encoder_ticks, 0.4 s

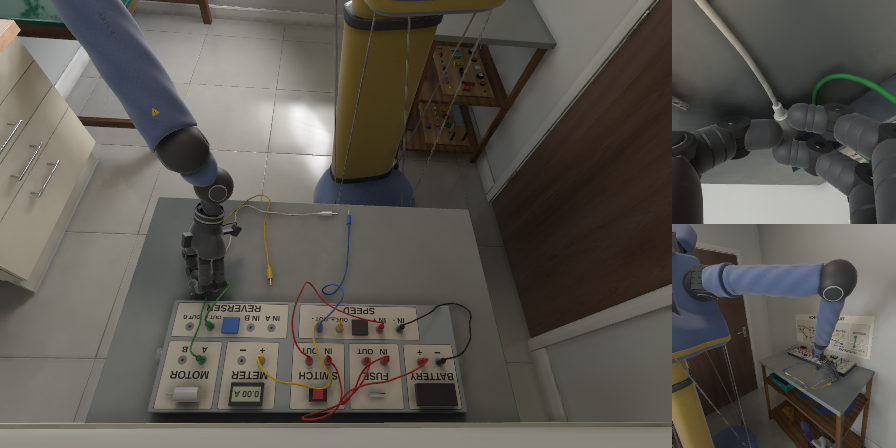R joints 74 76 -121 104 -23 -42 77, 626 -682 11, 44 -33 -83, 84 47 26, 0, tips 0 -13 158, 15 12 160, -15 2 157. Torso joints 880. Base. Camera 961 -482 793, -49 17 -86, 21 97 8
2887,2918,673,3234,1788,1568,2923,0,0,-13,158,15,12,160,-15,2,157,880,0,0,2048

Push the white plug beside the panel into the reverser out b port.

2878,2965,655,3248,1897,1630,2737,0,0,-8,155,15,6,158,-15,2,158,880,0,0,2048
